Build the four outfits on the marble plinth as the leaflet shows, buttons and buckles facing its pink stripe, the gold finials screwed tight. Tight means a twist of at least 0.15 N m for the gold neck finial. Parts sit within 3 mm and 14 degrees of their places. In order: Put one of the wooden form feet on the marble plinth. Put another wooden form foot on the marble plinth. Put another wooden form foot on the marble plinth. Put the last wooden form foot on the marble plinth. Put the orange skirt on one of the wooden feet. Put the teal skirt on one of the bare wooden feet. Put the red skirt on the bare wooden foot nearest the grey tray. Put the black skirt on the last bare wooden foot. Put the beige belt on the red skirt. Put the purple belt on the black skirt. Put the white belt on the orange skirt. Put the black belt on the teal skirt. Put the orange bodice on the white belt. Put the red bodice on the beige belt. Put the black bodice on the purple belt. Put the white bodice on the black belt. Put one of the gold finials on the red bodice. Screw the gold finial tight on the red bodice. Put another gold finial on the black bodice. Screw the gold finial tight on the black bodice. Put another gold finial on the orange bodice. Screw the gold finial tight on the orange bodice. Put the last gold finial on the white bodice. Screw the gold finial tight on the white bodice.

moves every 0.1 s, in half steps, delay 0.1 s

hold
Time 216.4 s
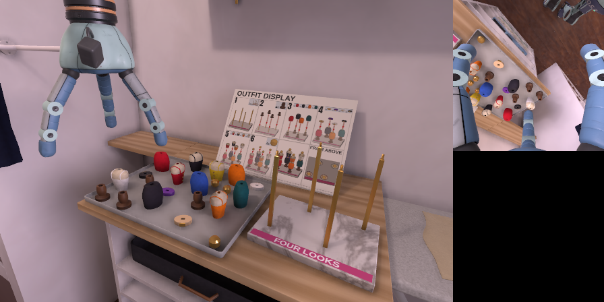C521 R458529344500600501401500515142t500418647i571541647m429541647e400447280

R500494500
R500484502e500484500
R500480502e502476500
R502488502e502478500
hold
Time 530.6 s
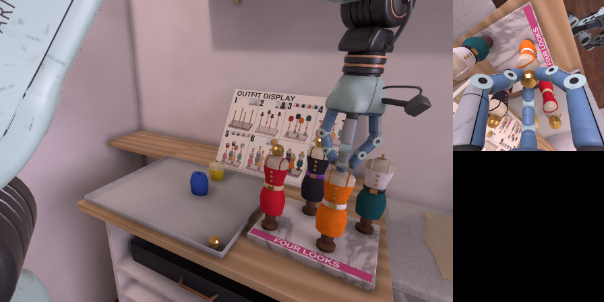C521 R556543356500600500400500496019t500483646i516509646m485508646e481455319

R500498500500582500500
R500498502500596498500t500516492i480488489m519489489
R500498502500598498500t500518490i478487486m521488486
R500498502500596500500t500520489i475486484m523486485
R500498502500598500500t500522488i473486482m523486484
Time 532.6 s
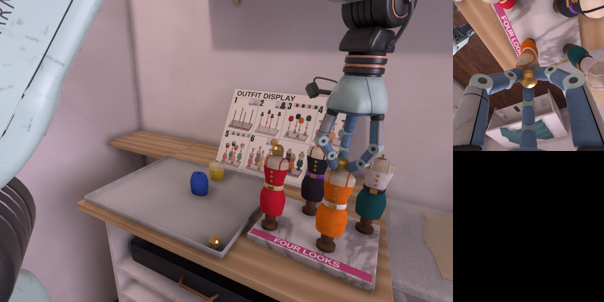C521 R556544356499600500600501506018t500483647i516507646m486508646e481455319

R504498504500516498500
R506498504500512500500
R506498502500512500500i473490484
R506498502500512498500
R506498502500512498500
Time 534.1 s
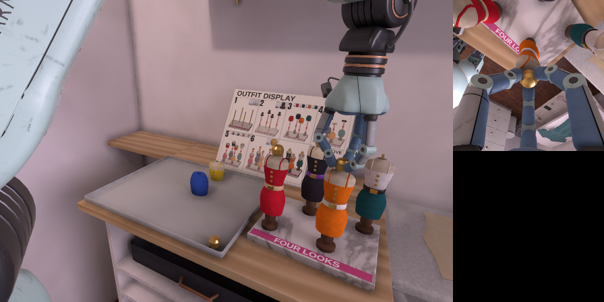C521 R555544356499600500595501468018t500483647i516507646m486508646e481456319

hold
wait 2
Rt500515493i481493491m515489491
Rt500504498i495498498m504497498
Rt500498500i501501500m499501500
Rt500497500i503502500m497502500
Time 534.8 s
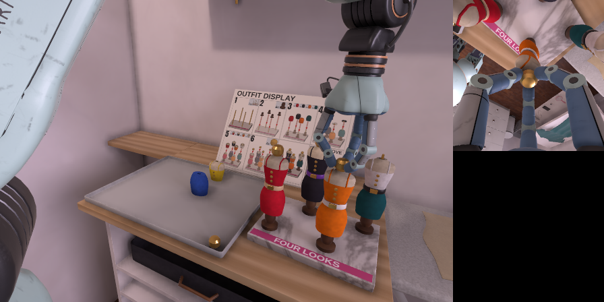C521 R555543356499600500596501471020t500482647i517508647m485509646e481455318

Rt500494500i505504500m494503500
Rt500491499i507506500m492505500
Rt500493499i504504500m494503500
Rt500497500
hold
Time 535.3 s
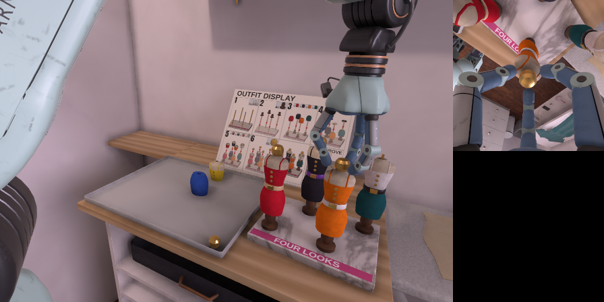C521 R556544356499600500596500471038t500472646i524513646m477513646e481455318

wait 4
R500502500
hold
hold
R500500502t500503500i498499500m501499501
Rt500504499i496498499m503498499
R502500502t500510496i488493495m512493495
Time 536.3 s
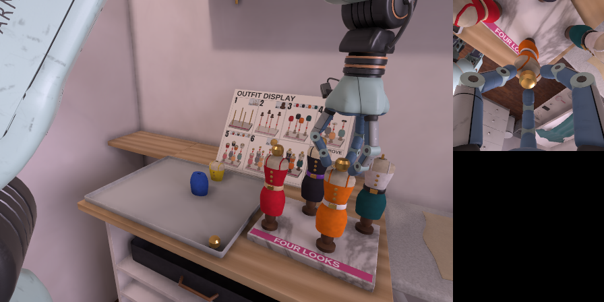C521 R556544356499600500596500471036t500474647i523513646m477513647e481455319

Rt500505500i496498500m504498500
hold
Rt500496502i501500503m495503503
Ri498499501m496502501
Ri496498500
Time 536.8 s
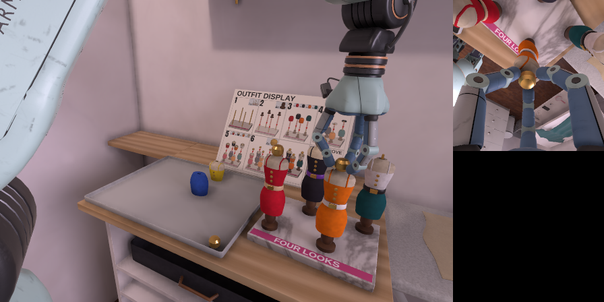C521 R556544356499600500596500471028t500478647i518510647m480511647e482456319

Ri495497500m499501500
hold
Rt500506498i494497497m507496497
Rt500514494i485491490m517490492
Rt500521490i476486483m525486486
Rt500519490i476486482m522487486
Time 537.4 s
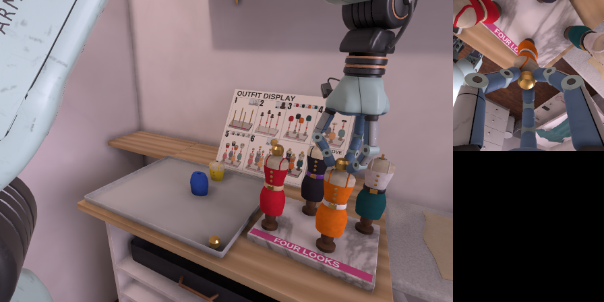C521 R556544356499600500596500471021t500480646i513508646m483510645e482456319

Rt500518491m520488487
Rt500516492i479487485m517489489
Rt500518491i477485483m520487487
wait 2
R498498500500508500500
R498498500500516500500
R498498498500520500500
R498498498500522500500
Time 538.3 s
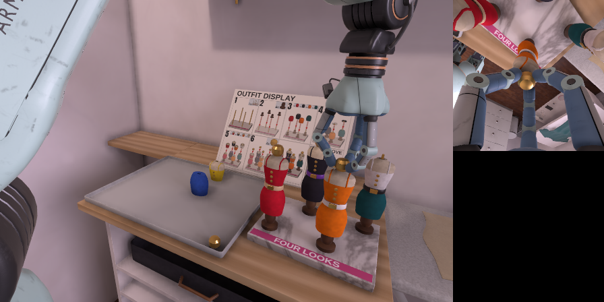C521 R556544356499600500594501465018t500481645i513507645m485510644e482456319

R498498500500522498500
R498498500500520498500i476488483m518485487
R498498500500520500500
R498498500500516500500
R498498500500510500500
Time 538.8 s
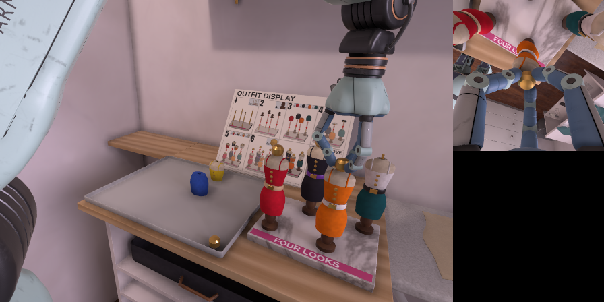C521 R556544356500600500585500448018t500481645i514505645m487511644e481456319

Ri474490483m516483488
hold
hold
R498498500500508500500t501517491i473491483m515482488
R498498500500514500500
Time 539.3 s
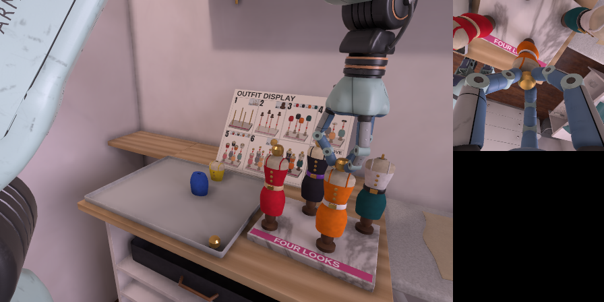C521 R556544356500600500583500444018t500481645i514505645m487511644e481455319

R498498500500516500500
R498498500498516500500t501517491i473492483m515481487
hold
R498498500500504500500t501517491i472493483m514480487
hold
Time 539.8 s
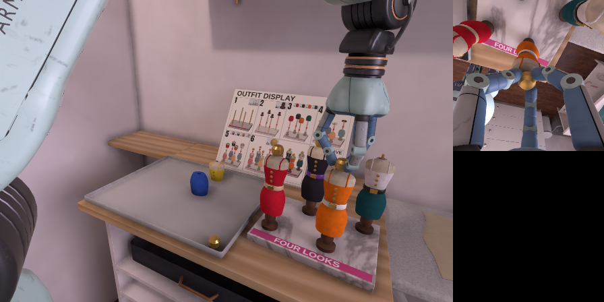C521 R556544356500600500576500435018t500481645i514505645m487512644e481456319

Rt501517491i472494483m514479487
Rt501513494i480492488m513486491
Rt500504498i492498497m504494498
Rt500499500i501500500m499500500
Rt500497500i502502500m497501500
Rt500495500i503503500m495502500
hold
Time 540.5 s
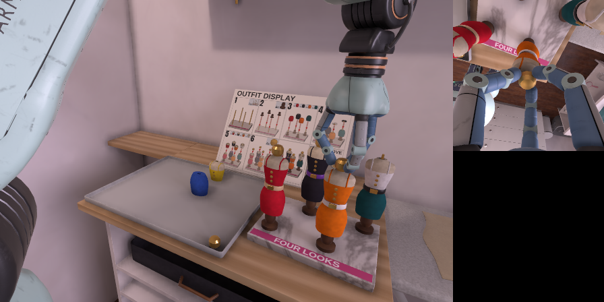C521 R556544356500600500576500435023t500479645i517505646m486513645e481456319

Rt500499500m498501500
Rt500500501i505504500m498500501
Rt500499501i505505500m496499501
Rt500497501
Rm496499501
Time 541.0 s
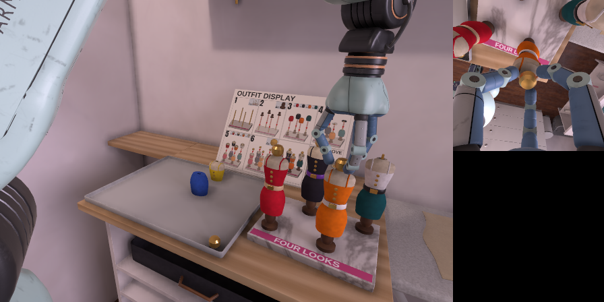C521 R556544356500600500576500435032t500476646i521510646m481514645e481455319

Ri501502500
Rm498500501
R500498500
R496480500500494500500
R492458500500484500500
R480448501500466500500
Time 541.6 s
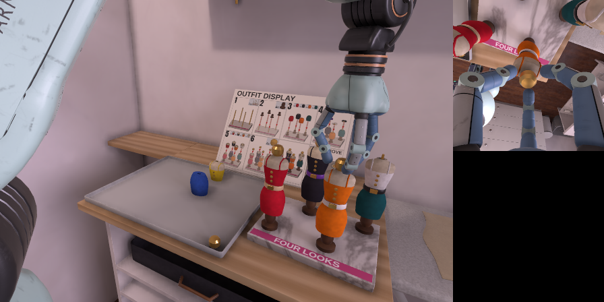C521 R556542356500600500577500436038t500473646i523513646m477513646e481455318

R468452502500448500500
R460468502500436500500t500504499i495497499m506496498
R458484502500432502500t500502500i498499500m501499500
R458496504500430502500t500506498i493496497m507496497
R460504504500428502500t500499500i500500501m500500501
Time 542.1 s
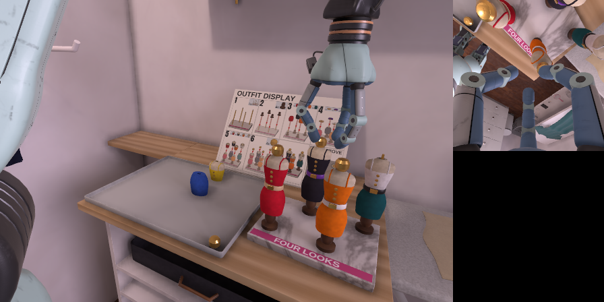C521 R547532356500600500598500480032t500476646i521512646m480512646e472451315

R460508502500428502500t500498501i501501501m498501501
R462512502500430502500i503502502
R462514502500430502500t500499501
R464516502500430502500
R464518502502428500500
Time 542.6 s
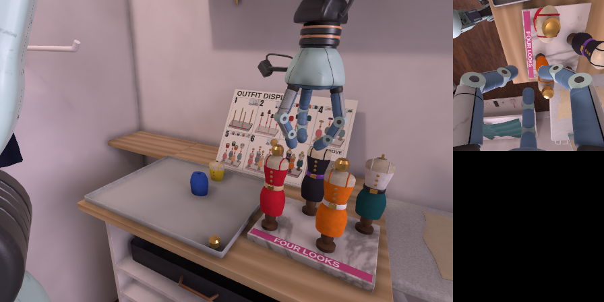C521 R536534357500600499589500546034t500475647i521512647m479512646e465448313

R464520500502430500500
R464520502500430502500
R466522502500428502500
R468524502500430500500
R466524502500430500500
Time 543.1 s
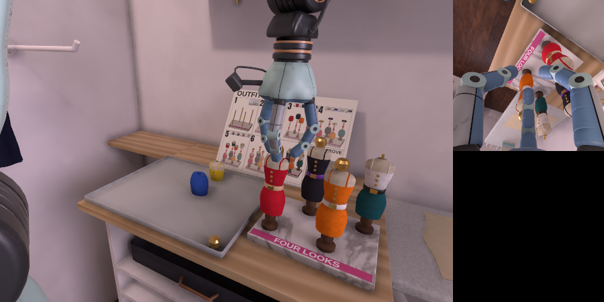C521 R526540358500600500541500591034t500475647i521512647m479512646e459447311

R468524500500430502500
R470524502500430502500
R470526502500430500500
R468526500500428500500
R468528500500428502500
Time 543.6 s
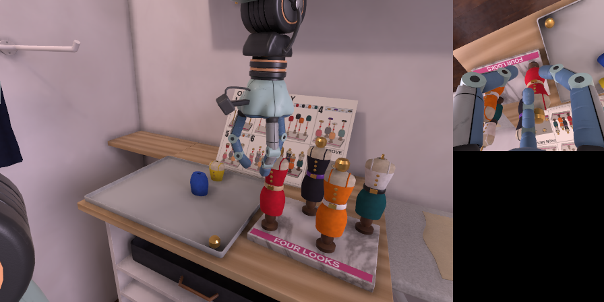C521 R518547358500600499475501597034t500475647i521512647m479512646e456446309

R472528502500430502500
R472528502502430500500
R472528500502430500500
R472530500500430502500
R472532502500430502500
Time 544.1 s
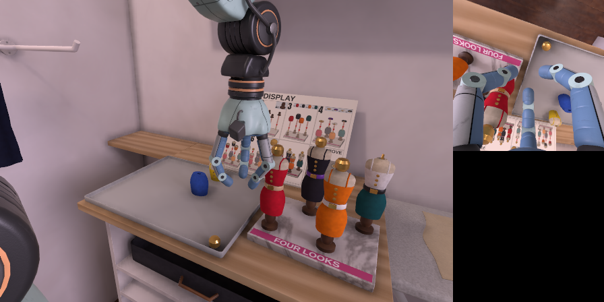C521 R509555359501600500420501560034t500475647i521512647m479512646e454445309

R472536502500430500500
R470540500500430500500
R468550500500440500500
R468558502500452500500
R480552501500472500500
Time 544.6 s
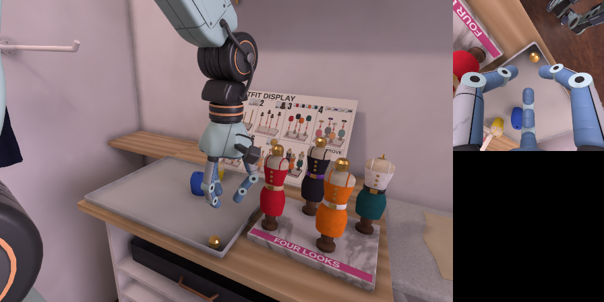C521 R501566359501600499400501500034t500475647i521512647m479512646e455446311

R492538500
R498520500502498500500
hold
hold
R500520500500502502500
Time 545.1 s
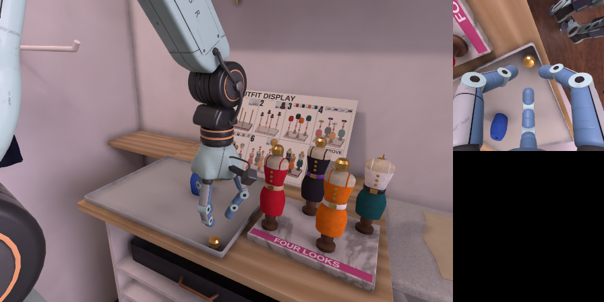C521 R498574359501600500401501487034t500475647i521512647m479512646e458447315

R500540502
R500552504
R500554502
R500544500
R500528500
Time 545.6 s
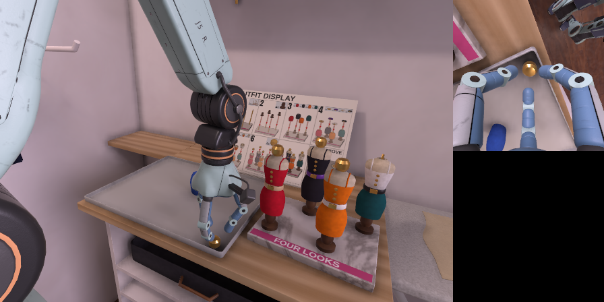C521 R498585360500600500401500488034t500475647i521512647m479512646e464451323

R498514500
hold
R500500498
Rt500505500i496497500m504498500
hold
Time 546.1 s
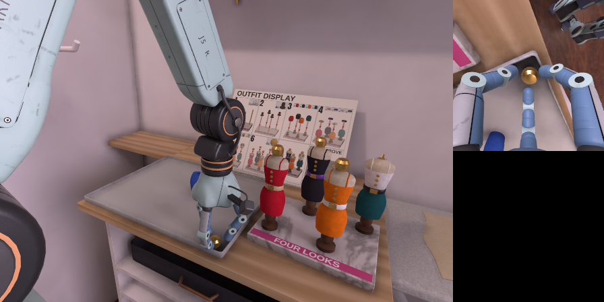C521 R498589359500600500401500488034t500475647i521512647m479512646e466452325

Rt500505500i496497500m504498500
Rt500503499i496498499m503498499
Rt500506498i492496497m508496497
Rt500501500i499500500m501499500
Rt500499501
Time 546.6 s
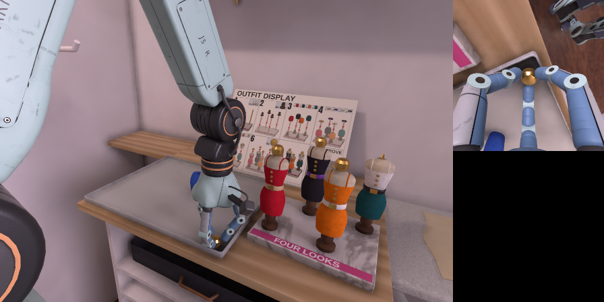C521 R498589359500600500401500488020t500482646i515509646m484509646e466452325

Ri502502501m498501501
Rm498501501
R500500502m499501501
R498500506
R497500510
R495500514
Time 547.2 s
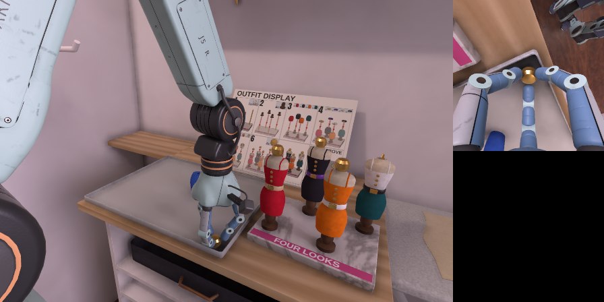C521 R498589360500600500401500488022t500481647i516510647m483510647e466453325

R493502518
R491502522
R491500522
R493500518i500499500
R495500512t500494500i505502500m496502500
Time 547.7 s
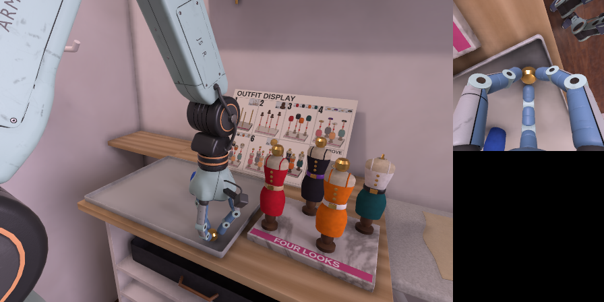C521 R496589365500600500401500488023t500481647i516510647m483510647e465453328

R498500506t500492500i509504500m494503500
R500500502t500493500
Ri504502500
Ri500501500
Ri499500500
R500498500
R500488500
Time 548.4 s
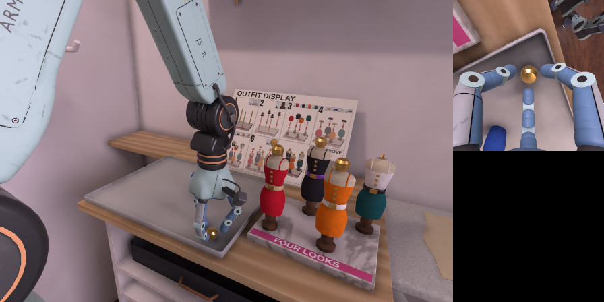C521 R496589367500600500401500488038t500473647i524514647m477513647e465454328

R500478500
R500470500
R500468500
R500480500
R500494500
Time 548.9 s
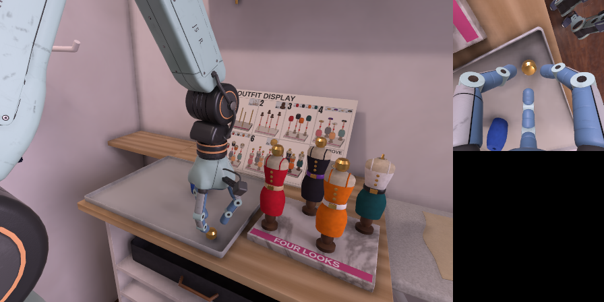C521 R495583367500600500401500488038t500473647i523513647m477513647e462451324

hold
hold
R500506500500494500500t500504500i496498500m503498500
R502514498500486500500t500504499i496498499m506497498
R504516498500478500500t500503500i497498500m503499500
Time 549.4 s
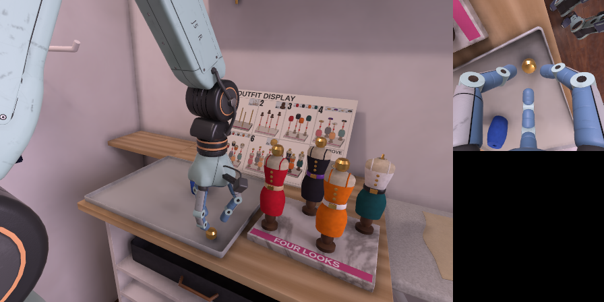C521 R496582367500600500401500486036t500474647i523513647m477513647e462451324

R504516498500476500500t500503499i497498499m504498498
R502520500500482500500t500501500i500500501m499500500
R500526500500488500500
R500526500m498501501
R500522500502498500500
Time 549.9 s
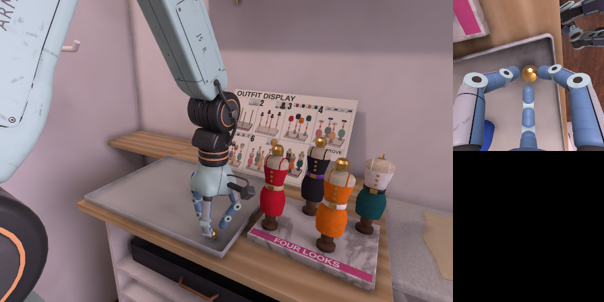C521 R496588366500600499405500469029t500478646i520511647m481511646e465453328

R500512500
R500504500500500500500
hold
Rt500504500i495497499m504498500
hold
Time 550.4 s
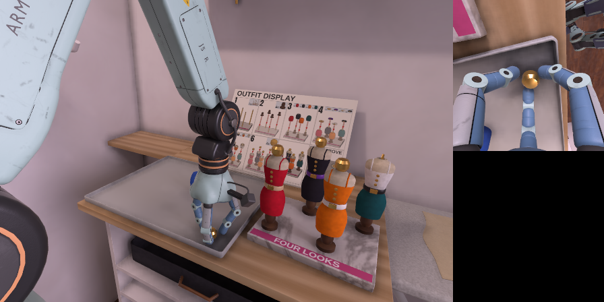C521 R496591366500600500405500468030t500478646i520512647m480511647e466455330

Rt500504500i495497500m505497500
Rt500504500i498499500m502499500
Rt500505500i500501500m500500499
Rt500502499i495498498m505497498
Rt500504497i491495495m510494495
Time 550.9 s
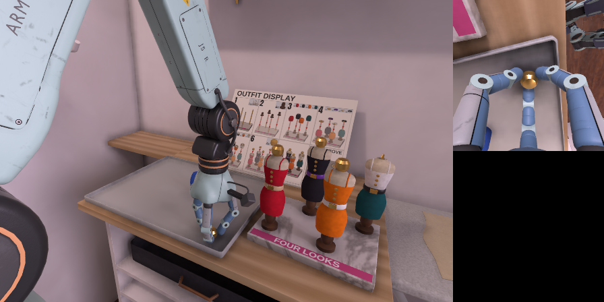C521 R496591366500600500405500468022t500483647i517510647m482510647e466455330

Rt500507496i487492493m514492493
Ri488493494m512494494
Ri489494495
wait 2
R500478500
R500452500
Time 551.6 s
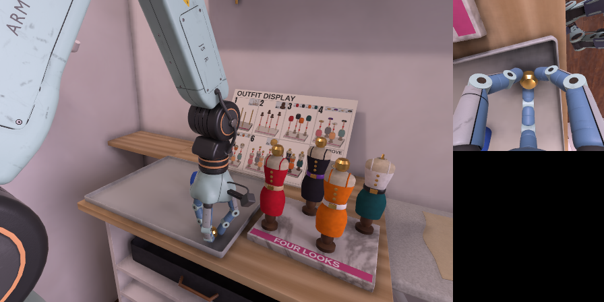C521 R496591366500600500405500468020t500483646i516508646m484509646e466455330

R502428498
R504408498
R512398501500502500500
R522400501
R534404502498504500500
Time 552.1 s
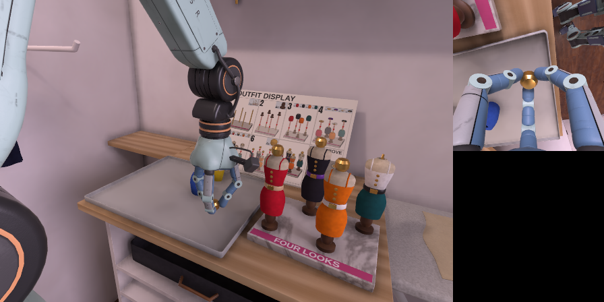C521 R497570366500600501405500469020t500483646i516508646m484509646e457448316

R544406504498506500500
R554410505
R564418506498504502500
R574428506498506500500
R582438507500506500500
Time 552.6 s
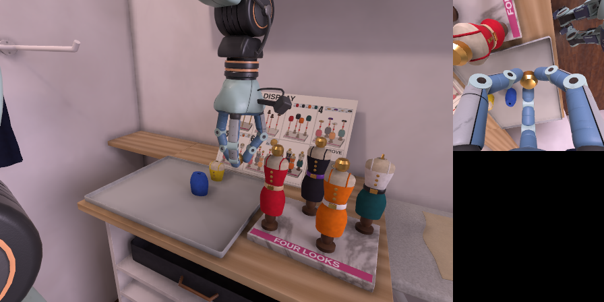C521 R510545367500600500404500473020t500483646i516508646m484509646e455446310

R590444505500506500500
R594454505500506500500
R598464507500506498500
R600474508498504498500
R604482506498504500500i488495495m511495495
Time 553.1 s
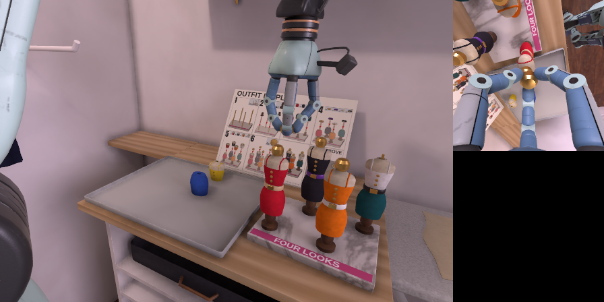C521 R534530369500600500402500478020t500483646i516508646m484509646e466450316

R606488506500506500500
R608498508500506498500
R604506508500506498500
R602514508
R600524506500504498500
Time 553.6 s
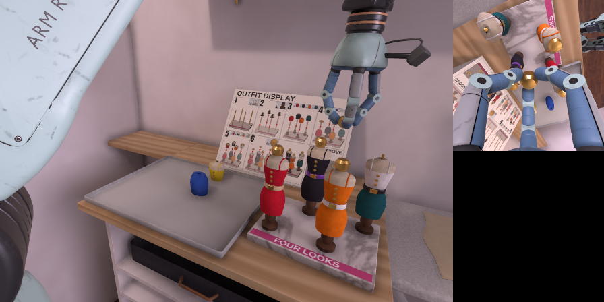C521 R563528370500600499401500483020t500483646i516509646m484509646e488462325

R588536505
R566544504
R536542502
R514534501
R502518500
